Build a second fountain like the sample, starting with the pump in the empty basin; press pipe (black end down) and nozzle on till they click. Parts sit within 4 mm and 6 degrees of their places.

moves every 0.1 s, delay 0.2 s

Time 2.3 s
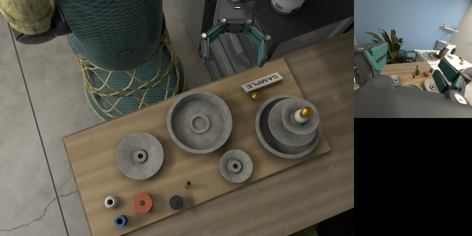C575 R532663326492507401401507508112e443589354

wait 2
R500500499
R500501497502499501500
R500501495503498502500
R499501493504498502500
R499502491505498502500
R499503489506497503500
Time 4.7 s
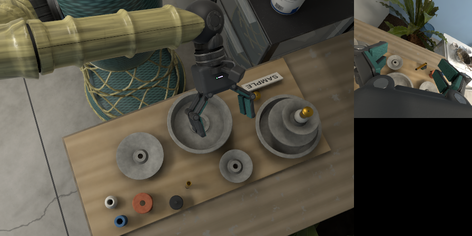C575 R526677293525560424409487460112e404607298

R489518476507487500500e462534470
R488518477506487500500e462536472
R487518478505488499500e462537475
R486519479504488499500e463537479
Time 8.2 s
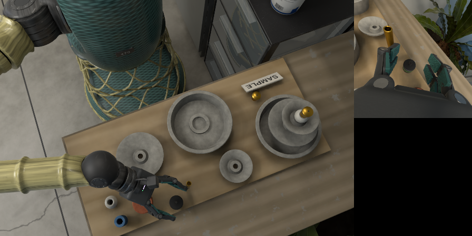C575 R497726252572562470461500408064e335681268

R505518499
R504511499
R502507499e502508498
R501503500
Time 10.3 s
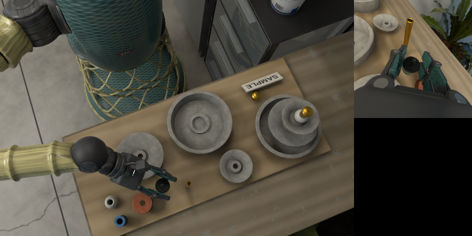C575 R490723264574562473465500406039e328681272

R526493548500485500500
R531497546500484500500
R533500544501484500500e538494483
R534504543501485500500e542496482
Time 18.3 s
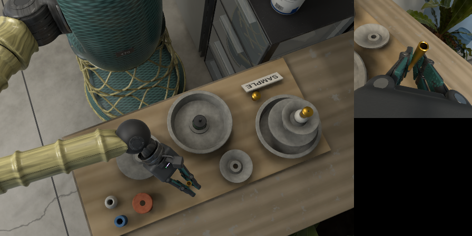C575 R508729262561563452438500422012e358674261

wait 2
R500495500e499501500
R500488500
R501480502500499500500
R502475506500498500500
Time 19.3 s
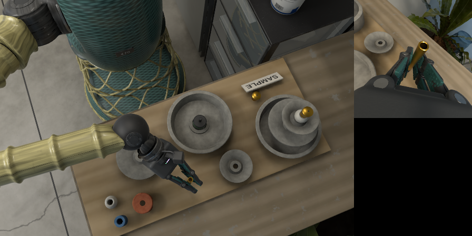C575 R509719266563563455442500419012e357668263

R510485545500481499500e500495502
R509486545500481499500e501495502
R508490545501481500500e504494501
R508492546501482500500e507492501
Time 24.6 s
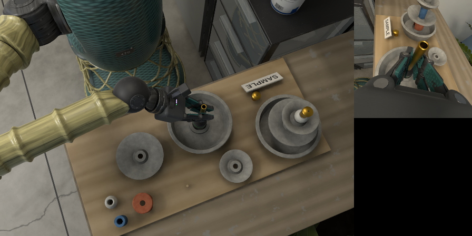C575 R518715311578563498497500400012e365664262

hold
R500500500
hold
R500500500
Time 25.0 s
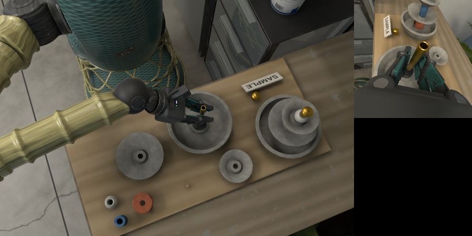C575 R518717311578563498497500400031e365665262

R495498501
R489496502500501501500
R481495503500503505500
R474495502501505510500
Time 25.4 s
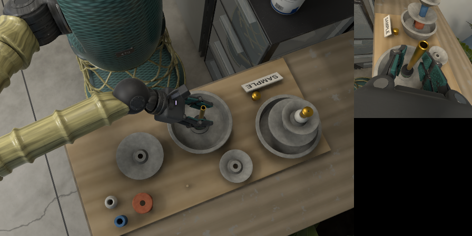C575 R517716311578563498497500400040e364665262

R469497498501507513500
R465499493502509515504e483479515
R465501487503511515500e482485513
R466503480503512514516e482489512
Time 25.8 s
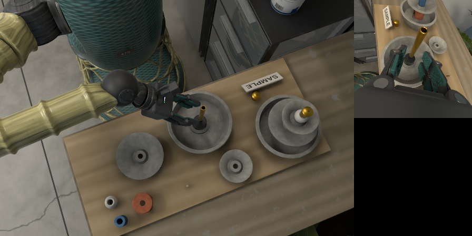C575 R506714311570571493490500401040e357657267

R468506472503514512500e481494510
R469508465502515510513e480500509
R472510460501516506500
R475510457500518502504
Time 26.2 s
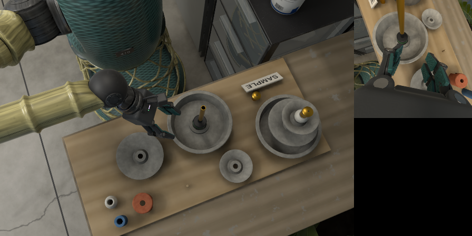C575 R491716302552584485472501404057e348652272

R479510456498518497500
R483510456495516493500
R486510459493514491500
R488509461492512489500e477525504
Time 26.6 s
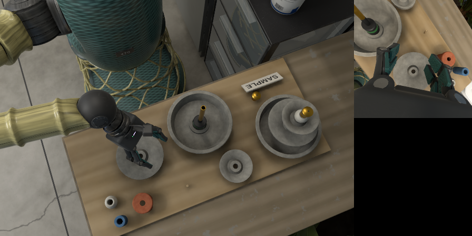C575 R480720284545585474449500414072e338656276

R490508464490511489500e479529501
R490508465489510489500e482525502
R492508470491508491500e485521502
R493506476493506493500
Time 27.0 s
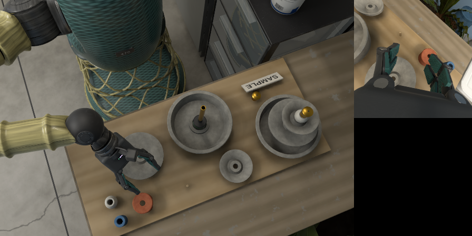C575 R475724267551574456434500425072e327666277

R494505482495503496500
R495504488
R498502495
R500500499
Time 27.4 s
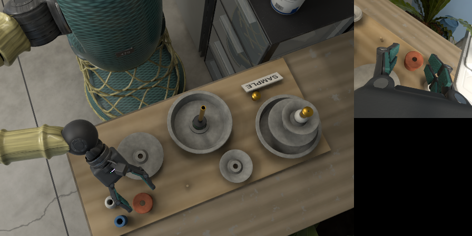C575 R471727256554563444428500431072e322674278

hold
hold
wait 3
R503502497
R506506494
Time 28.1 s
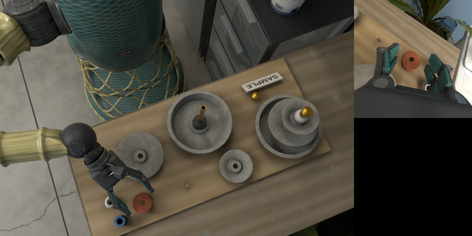C575 R471727255554563444428500431072e321675279

R508512491
R509516489
R508516491
R505514496
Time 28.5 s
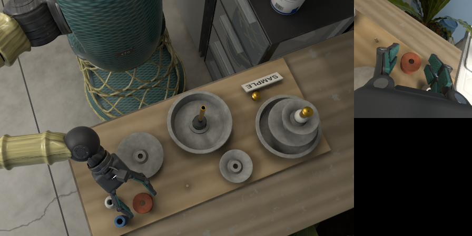C575 R473730252554563444428500431072e324676277

R502510498
R501506499
R501503500
hold
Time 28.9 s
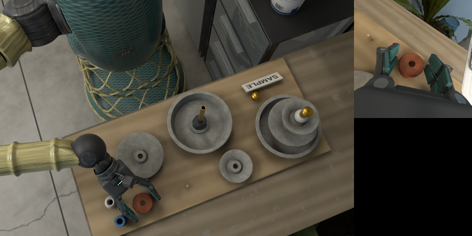C575 R475736250554563444428500431072e326678274

hold
R500500500500500500460
R500500500500500500460
R501500500500500500460
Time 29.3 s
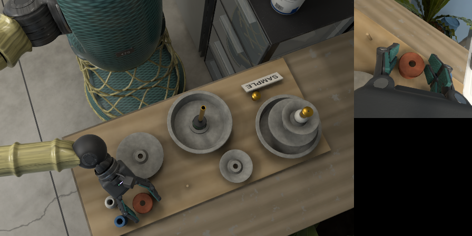C575 R475737250554563444428500431072e327679274

R501500500500500500460
R500500500500500500490
R500500500500500500490
R500500500500500500490
hold
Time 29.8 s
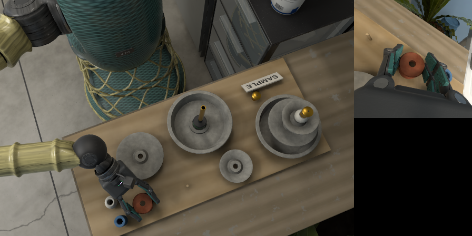C575 R475737250554563444428500431056e327679274

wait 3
R501494501
R502487502
R505476507500502500500
R510467514500503500500
R517463523500503500500e522475495
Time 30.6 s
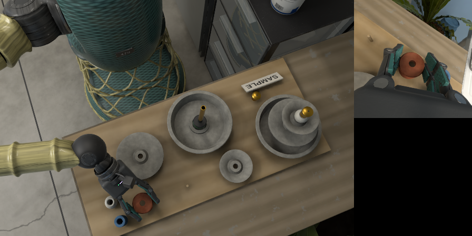C575 R476734250554563444428500431056e327677274

R523462530500504500500
R525464534500505500500
R526465536500505500500
R526464536500505500500
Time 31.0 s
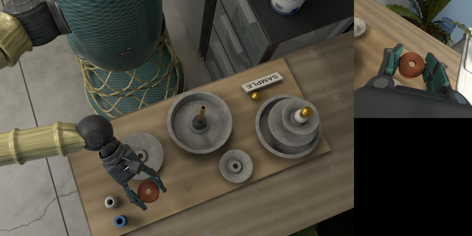C575 R482719259551563441424500435056e336666272

R525463534500506500500
R524463534500506500500e544461505
R524463535500505501500e544462508
R525465536500505500500e544462511
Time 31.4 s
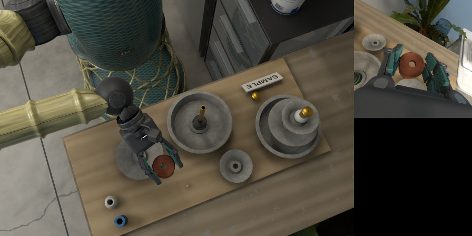C575 R493703274546563437419500441056e354648272

R526469537500505500500e546463514
R527477540500505500500e550466515
R528486542500505500500e553470516
R526497538500503500500
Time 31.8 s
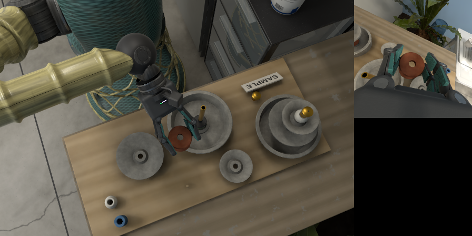C575 R504688290540563434415500448056e374632277

R522504531500502500500
R515506521
R508505513
R503502506
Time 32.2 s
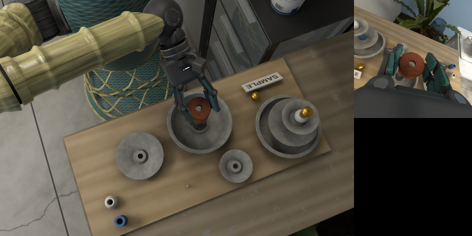C575 R515686307536563432412500453056e395621283

hold
R500500500
hold
hold
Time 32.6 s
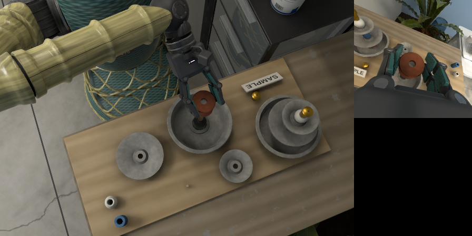C575 R517687310537563432412500453056e400620284

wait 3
R502501500499500500500
R503503500
R502508500
R501512500
R500518500
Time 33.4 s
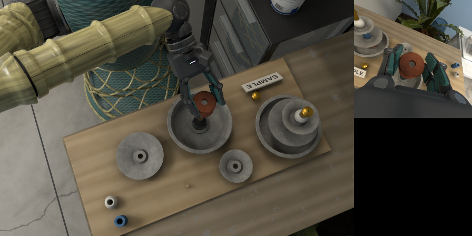C575 R518688310537563431412500453056e401620284

R500523500
R500523500
R500521500e511509493
R500526501e514511492
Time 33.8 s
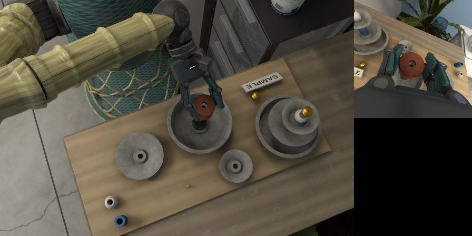C575 R518696310537562431412500453056e404622283

R500533501e517513492
R500539500e520516492
R500540500e521518491
R500537500e520518491
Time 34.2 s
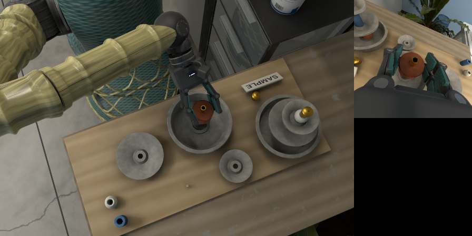C575 R518708310537562431412500453056e410627279

R500531500e517515493
R499526501e514513495
R499521501e512513496
R500515500
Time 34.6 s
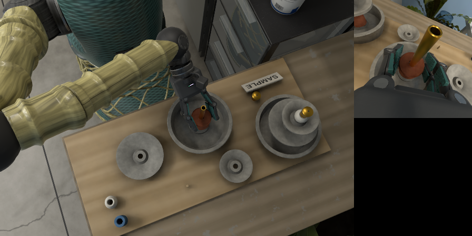C575 R518724310537562431412500453056e419634276

R501509500
hold
hold
R500501500
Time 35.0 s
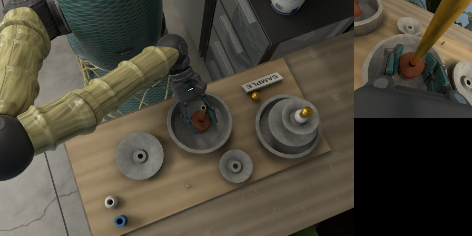C575 R518731310537562431412500453056e422638274

hold
R500501500500500500521
hold
hold
hold
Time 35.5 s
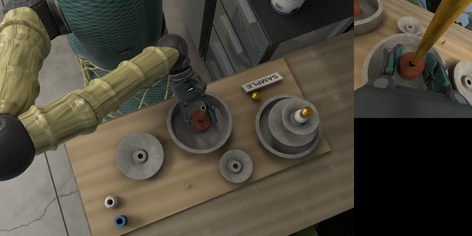C575 R518731310537562431412500453064e423638274

R500499500
R498495503500500501500
R496490506499500503500
R492485510499499508500
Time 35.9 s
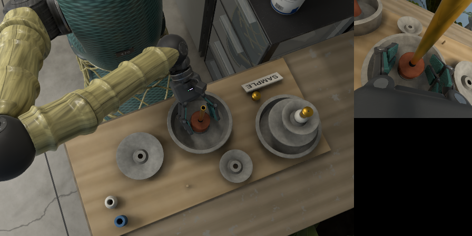C575 R518731310537562431412500453077e423638274

R489482514498498512500
R486483516497497516500
R484485517497497518491
R483487516497497518500
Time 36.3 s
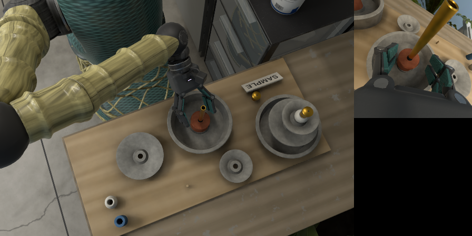C575 R514724315529565430414486451077e422632278

R481489514497497518470
R480492512497497519500
R479493510497497519468
R478495507498497519500
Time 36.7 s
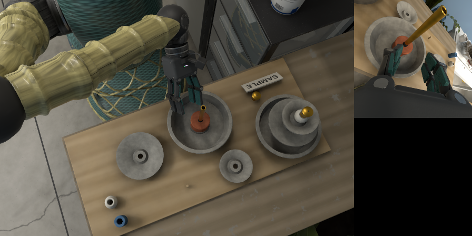C575 R506719321515568428424462448047e424622287

R476497503497497519483e502493507
R476501498497497519500e502490511
R477504494497497519500e500479523
R479505490497497518500e501482520
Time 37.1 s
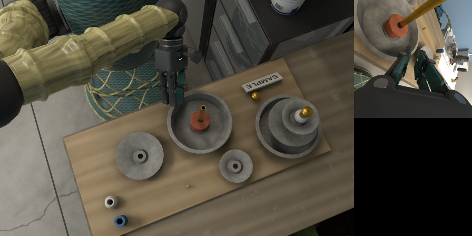C575 R496717324500567425440440447019e425617292

R480507487497497518500e503492510
R482510482498497518500e506493511
R484511481497497518500e510488518
R487511485497498516500e513492514
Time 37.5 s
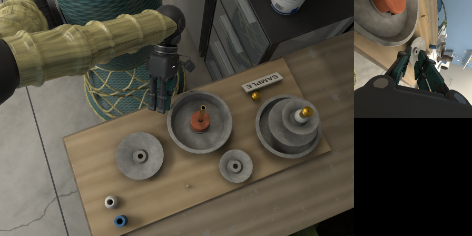C575 R486721318486561422462424447019e425611299

R490511487498498512500
R492509490499498508500
R494506495499499505500
R498503499
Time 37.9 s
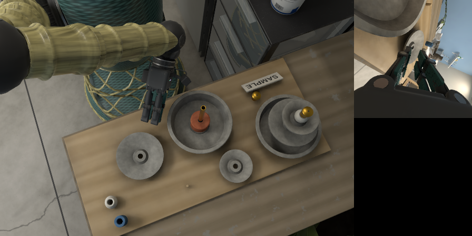C575 R481725312476554419481416449019e430608303

R500501499500500501500
hold
hold
R501500501
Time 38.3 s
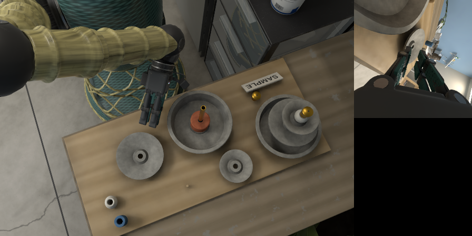C575 R480726311475553419484415449019e431609303

hold
hold
hold
R499505500
R499512499
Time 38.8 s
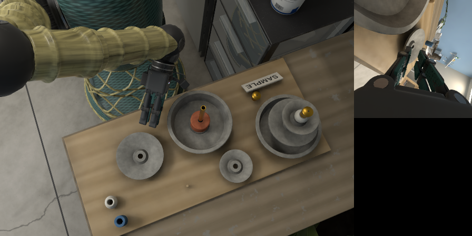C575 R480726311475553419484415449019e431609303

R498519496
R497522493
R496519490
R496513489
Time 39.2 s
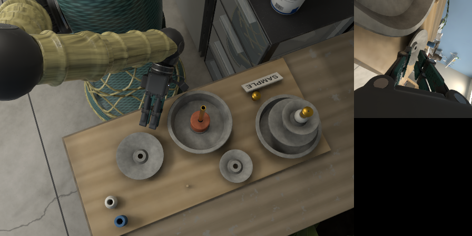C575 R479731310475553419484415450019e435612302

R496509489
R497507490
R498505493
R498503495
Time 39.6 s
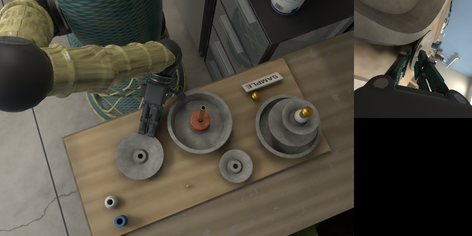C575 R478738305475553419484415450019e436615299

R499501497
hold
hold
R500500501500500500481
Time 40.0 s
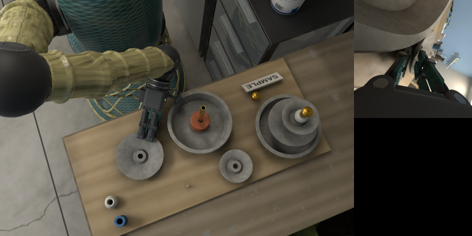C575 R477740303475553419484415449019e435616297

R500500500
hold
hold
hold
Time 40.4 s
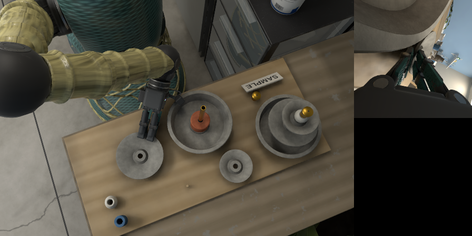C575 R477739303475553419484415450011e435616297

hold
R501497501
R501492502
R503484503501500500500e487493501
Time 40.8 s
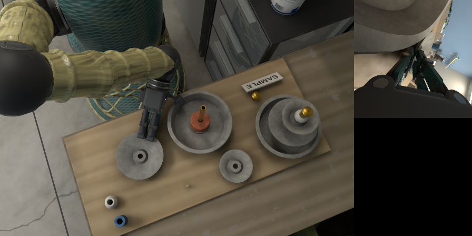C575 R477739302474552418485414450010e436616298

R506475505500500502500
R511466509501500504500
R514459512501499505500
R516455513500496505500
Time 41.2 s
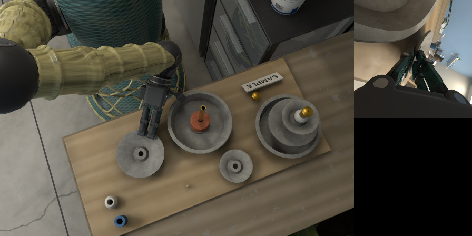C575 R478733304474554420485416448010e431613299

R519453514500493504500e485481519
R522453516500490502500e483483517
R524455517499488501500e482485516
R527459518499485499500e483488514
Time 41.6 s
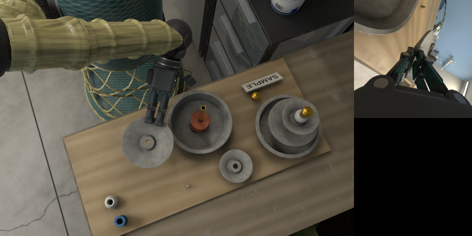C575 R485714310475554419494416446010e424604306

R529463519500483497500e484490510
R532470521500482496500e489493506
R533478522500483495500e497497503
R531488520500486495500
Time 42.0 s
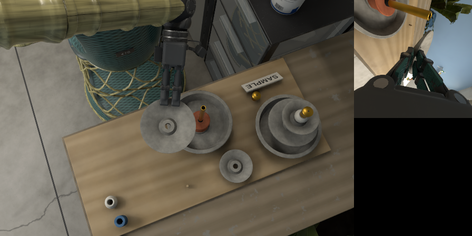C575 R497696318494555417505417445010e415599312

R527495518500489496500
R520500513500493498500
R513502509
R506502503
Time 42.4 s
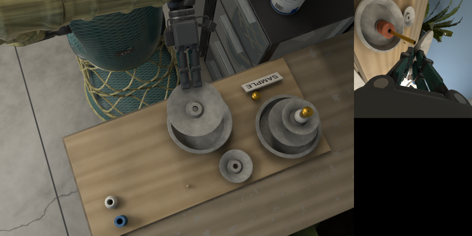C575 R510689327515555418511417446010e416598313

hold
hold
hold
hold
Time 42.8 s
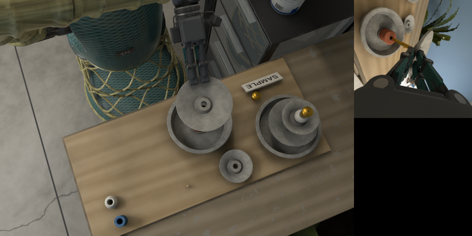C575 R513690329518556419512417446010e419598313

hold
R500499501499500499500
hold
R500500501499500500500
R500500500
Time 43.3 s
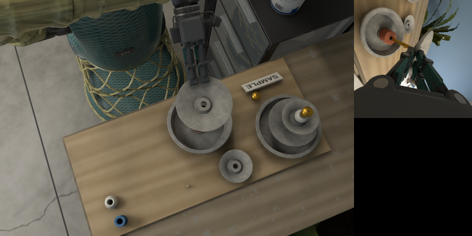C575 R513690329518555419512417446010e419598314

hold
R500500500496500499500
R500502500493500499500
R501504500492500500500
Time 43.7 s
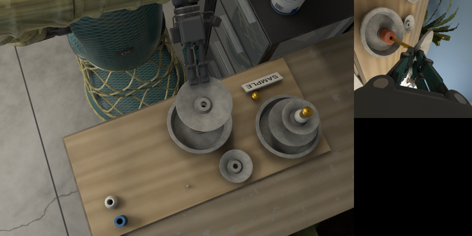C575 R513690329518555418512416447010e420598314

R501504500493500500500
R500507500
R500510500
R500516500
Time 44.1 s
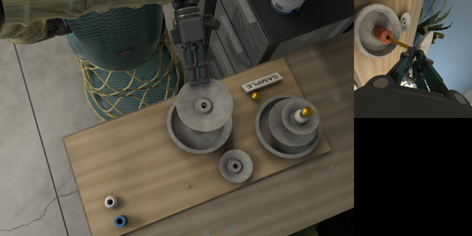C575 R514692329518546413511411455010e424596319

R500523500
R500532501e526511497
R500539500
R500541500
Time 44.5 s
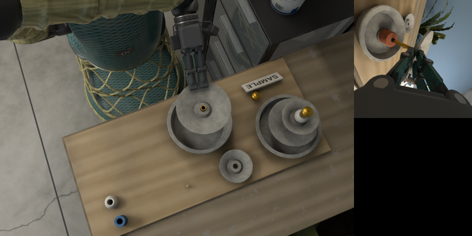C575 R514701328518546413511411455010e430598319

R500537501
R499530501
R499524500
R499516500
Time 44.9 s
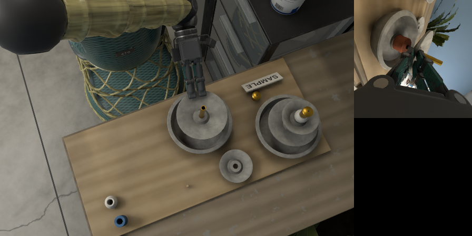C575 R514718328518546413511411455010e444604318

R500509501
hold
hold
R500500500
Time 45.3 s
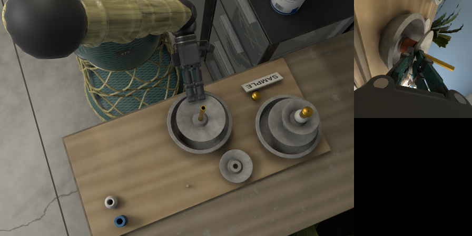C575 R513724328518546413511411455010e451608318

hold
R500501500500500500513
hold
hold
hold
